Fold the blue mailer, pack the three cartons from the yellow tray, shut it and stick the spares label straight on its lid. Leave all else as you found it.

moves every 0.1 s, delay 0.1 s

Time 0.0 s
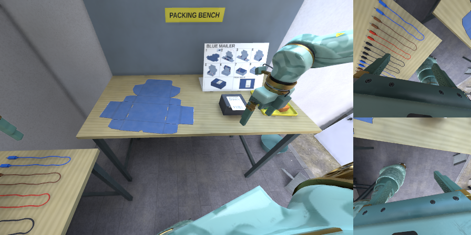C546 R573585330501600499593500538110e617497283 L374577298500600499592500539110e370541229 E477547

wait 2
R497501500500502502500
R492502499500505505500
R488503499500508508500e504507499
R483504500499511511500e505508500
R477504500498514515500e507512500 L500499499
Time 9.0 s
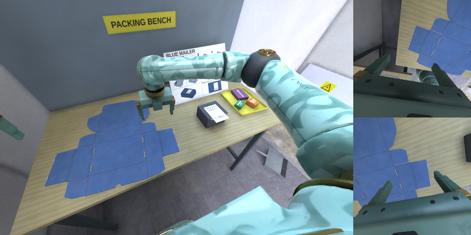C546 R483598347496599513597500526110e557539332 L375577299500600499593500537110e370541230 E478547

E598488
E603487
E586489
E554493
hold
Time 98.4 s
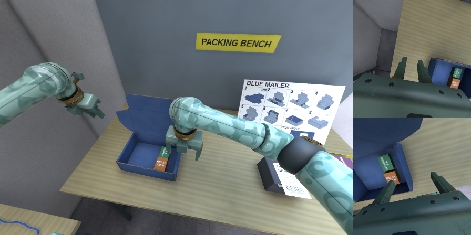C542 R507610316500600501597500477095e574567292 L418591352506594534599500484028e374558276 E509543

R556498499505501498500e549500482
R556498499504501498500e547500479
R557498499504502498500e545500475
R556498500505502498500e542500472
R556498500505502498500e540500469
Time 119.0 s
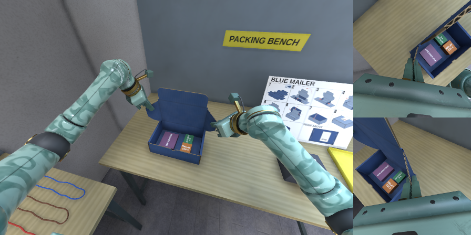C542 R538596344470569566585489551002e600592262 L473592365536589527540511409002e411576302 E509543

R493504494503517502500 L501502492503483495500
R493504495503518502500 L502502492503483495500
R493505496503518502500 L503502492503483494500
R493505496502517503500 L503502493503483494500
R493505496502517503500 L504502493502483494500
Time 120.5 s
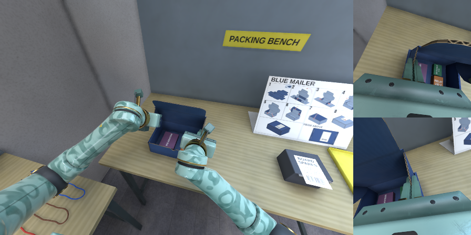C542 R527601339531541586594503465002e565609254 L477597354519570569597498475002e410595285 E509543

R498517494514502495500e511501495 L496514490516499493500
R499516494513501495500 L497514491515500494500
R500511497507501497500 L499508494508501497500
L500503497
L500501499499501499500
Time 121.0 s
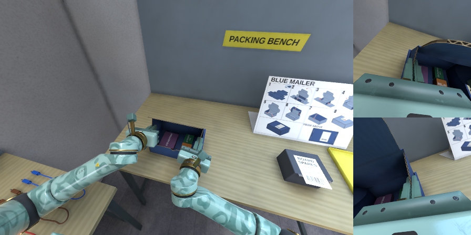C542 R525608335535511593593507464002e570610252 L476604349523543587597495476002e401599269 E509543

hold
hold
R501503501 L500500499499501500522
L499500499499502501500
L499500500500503502500
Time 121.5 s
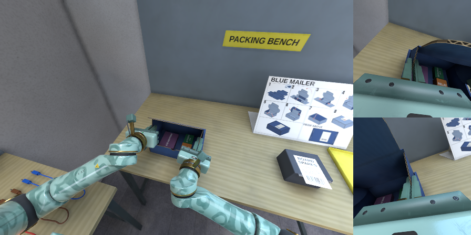C542 R525608335535511593593507464002e570610252 L476605349524543587597495476020e400599269 E509543

L498499499500503503500
L494490486499503503500
L490482475498504504506
L488482479496507507500
L487488490496510509500
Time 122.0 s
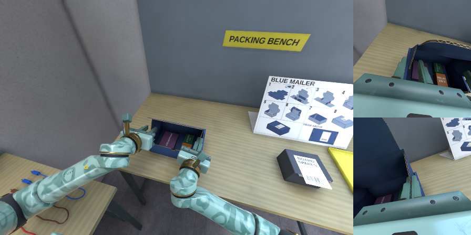C542 R525608335535510593593507464002e570610252 L473600343527546585595500470029e395595268 E509543

L487491497496513511500
L487492500495514512500
L487492502495513512500
L487493502496513512500
L487493502496514511500
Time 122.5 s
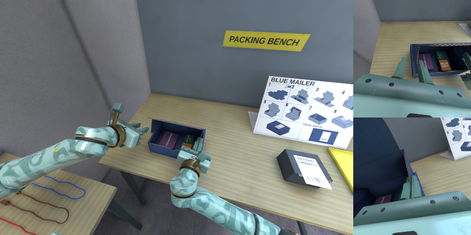C542 R525608335535510593593507464002e570610251 L466595341534558574585514449029e382579273 E509543

L487492502495514511520
L490490502495513512500
L495489502496513512500
L500487503496514512500
L504484504495514512500
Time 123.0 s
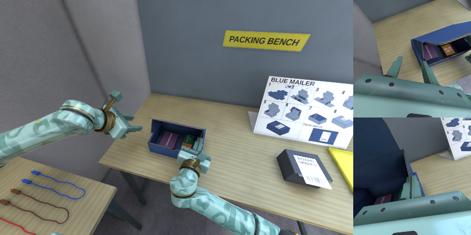C542 R525608335535510593593507464002e570610252 L460590342537571559565526428049e377565276 E509543

L509482504495514511500
L511481504495513511500
L511481504495513512500
L511481504496513512500
L512481504496514512500
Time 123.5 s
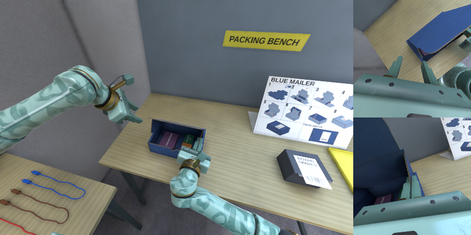C542 R525608335535510593593507464002e570610251 L464581344534584543538530412049e385561291 E509543

L513482504496514511520
L518486503496513511500
L524491501496513512500
L531496499496513512500
L535500497496513512500
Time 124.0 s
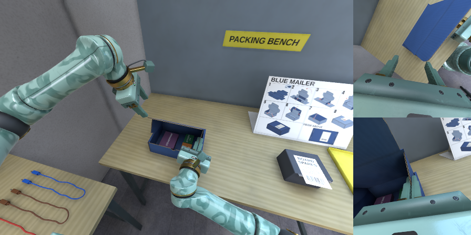C542 R525608335535510593593507464002e570610251 L473573346524593528507527404069e400552305 E509543

L537501497496513511500
L538501497496514511500
L538502497496514511500
L535502497496513511500
L522500498498508507500e530494506
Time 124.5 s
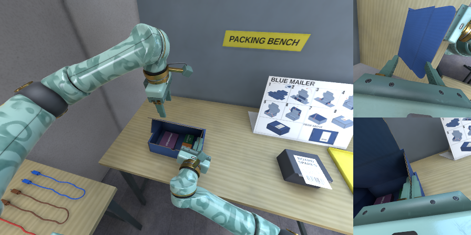C542 R525608335535510593593507464002e570610251 L493573344509598516477518404069e423543316 E509543

L507499499
hold
L499500500
hold
hold
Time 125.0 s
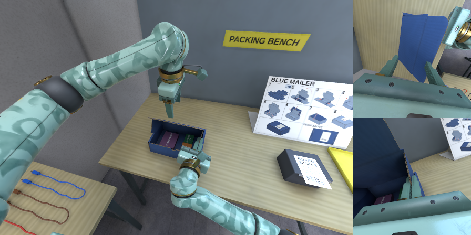C542 R525608335535510593593507464002e570610251 L498573343504599514470514406069e431542318 E509543

L500500501
hold
hold
L501500500
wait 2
L500512499498499501500
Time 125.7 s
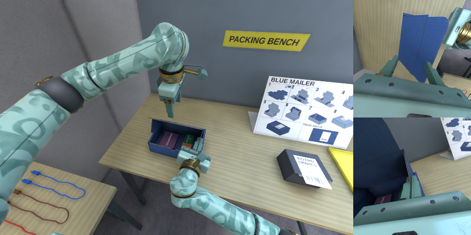C542 R525608335535510593593507464002e570610251 L499574344504599514470514406069e431542318 E509543

L500523498496499501500
L499525494
L497522489
R501502501497500500500 L496523487
R501502501 L497525489
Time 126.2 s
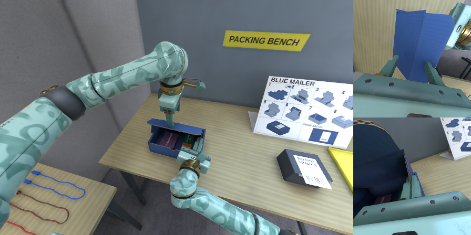C542 R525608335535509593593507464002e570610251 L498584341503599511471511405069e430548317 E509543

L498525495
L500524500e501522496
L501522506
L502521510
L502514508
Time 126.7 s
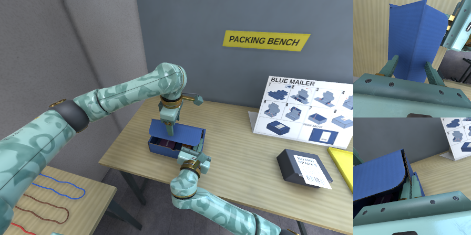C542 R525608335535509593593507465002e571610252 L498595341503599510471511405069e429557315 E509543

hold
L498497496
R501502501497501500514 L496490490
R502502500497499499500 L496484489
R503501500496497498500 L497482491
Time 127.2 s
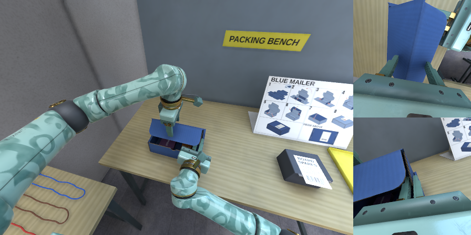C542 R525609335535510593593506465016e571610251 L497594339503599510471511405070e429557315 E509543

R503499499497496497500 L499487495500500500500
R502500497498496497500
R499500488497495499500
R496500477496493500500
R494500471496492500500e515501487
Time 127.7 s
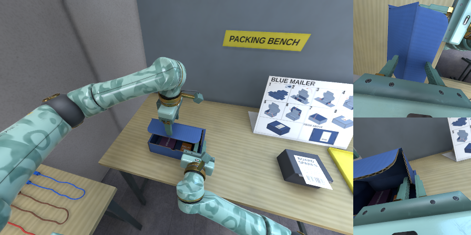C542 R526609331527514595596501473016e576609250 L497590337503599510471510405070e427553316 E509543

R497500473495492500500e518499489
R512500483495489501500e536490492
R525500494494485501484e556479497
R523499508493483500500e555470507
R512500519493483498500e543467516
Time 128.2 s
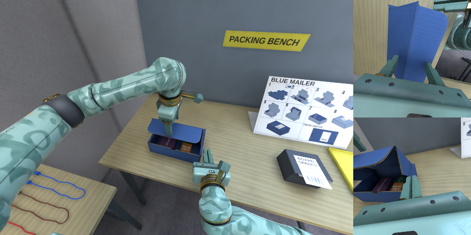C542 R531609322506525597600500494000e593606245 L497590337503599510471511405070e427553316 E509543

R506500524494483498500e535465520
R505501524494483498500
R506501524493483498500
R506501524493482498500
R505500523493482499500
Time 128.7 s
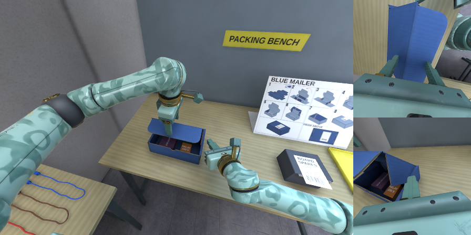C542 R535610335477537590597497525000e612587254 L497590337503599510471511405069e427553316 E509543

R506500522493482498500
R506501522493483498500
R505501522493483498500
R500501518495486498500
R493503513496489499500
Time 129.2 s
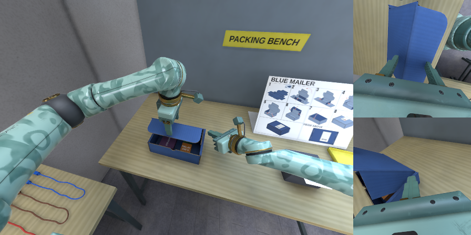C542 R538611347453548574584499554000e620568262 L497590337503599510471511405070e427553316 E509543

R489505510496490498500
R490505510497491498500
R494510506
R498514502
R499510499
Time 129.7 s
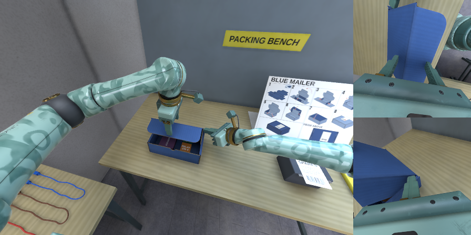C542 R534615351444553564576500565000e616558272 L497590337503599510471511405070e427553316 E509543

R500506499500500499500
hold
hold
R500508499 L498511500502500499500
R500510499 L496521501504500499500
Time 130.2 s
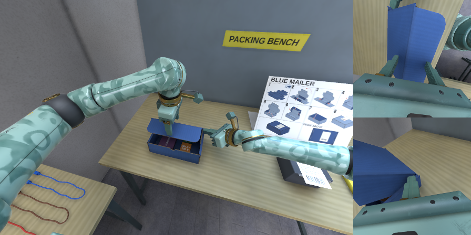C542 R534616352444552565576500566000e615560272 L497590337503599511471511405070e427553316 E509543

R500511499 L497524503505500499500e495526492
L500522505506500498500
L501519507505500498500
L502518508503500499500
L502516510502500500500
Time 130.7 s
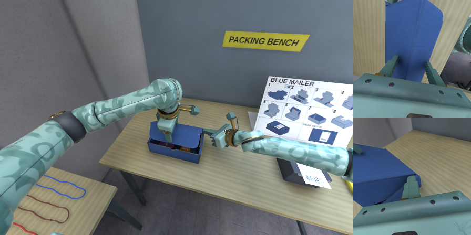C542 R534616352444551565576500565000e615561272 L496602339506598519471520406070e425565313 E509543

L502515509501500500500
L502510507
hold
hold
hold
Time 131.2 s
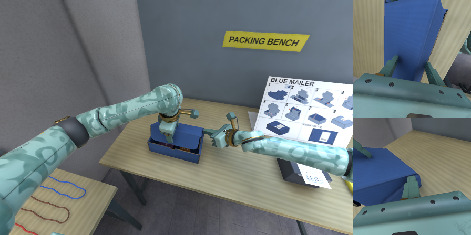C542 R534616352444551565576500565000e616562272 L497606342506598520471521406070e426569312 E509543

L501506505
L501511508
L500515506
L500515501
L499516498
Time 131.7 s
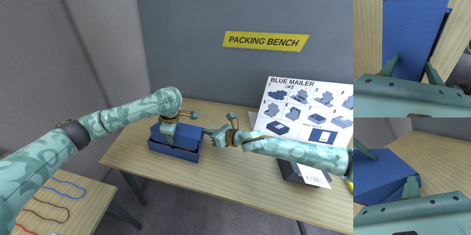C542 R534616352444550565576500565000e616562272 L497610343506598521471522407070e427571311 E509543

L499515496499500500515
L498511493
L497505490
L497508491
L498513494
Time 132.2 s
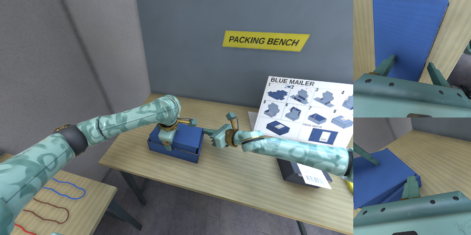C542 R534616352443551565576500566000e615562272 L496615339506598521471522407085e424574308 E509543

L499516497
L500515499
L500509500e502508496
hold
L500504500
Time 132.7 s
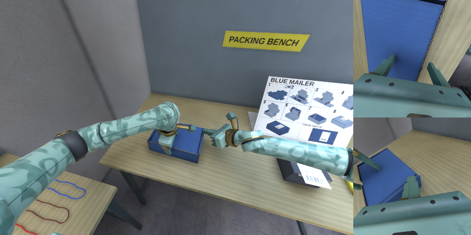C542 R534616352443551565576500565000e615561272 L495620338506597521471522407085e424578306 E509543

hold
R500508499498500498536 L500501500
R500494498 L500486500
R496480496499498497500e503476506 L499469500498499500460
R495477498506497493500e502482504 L494464501499495499460
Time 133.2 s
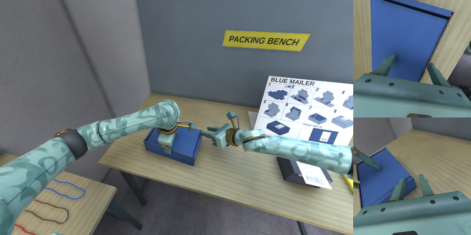C542 R534614351444552564575500566036e616559271 L495616337506598520471521407085e424577306 E509543

R494486496511496489500 L488470502500491498460
R494493495513496488500 L485479503500487496460
R493494496513496488500 L482484504500484495460
R493495496513495488500 L479486504499483495487
R493495496513495488500 L479486504500483495500
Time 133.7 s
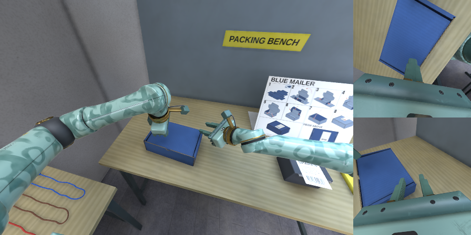C542 R531608350449549570567472568036e616557272 L488603339508597522494522403000e417567309 E509543

R493495495513495489500 L480487504500483495500
R493495495513495489500 L480487504500482496500
R493495496513495488500 L479486504500482496500
R493495496513496488500 L480487504500483495500
R492495495513496488500 L479487504499483495500
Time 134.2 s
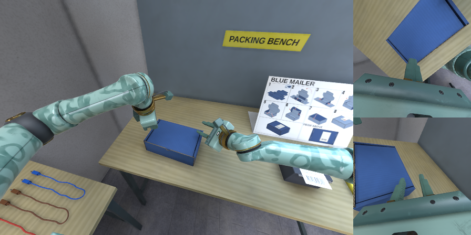C542 R527605348451542577551443564036e615560272 L477596341508596525527522406000e407561307 E509543

R493495495513495489500e497501503 L479486504499483495500
R493497495513495488500 L479486504500483495500
R493499496512496489500 L480487504500483495500
R495500498508497493500 L479487505500483495500
R499500499 L479487504500483496500e485493491
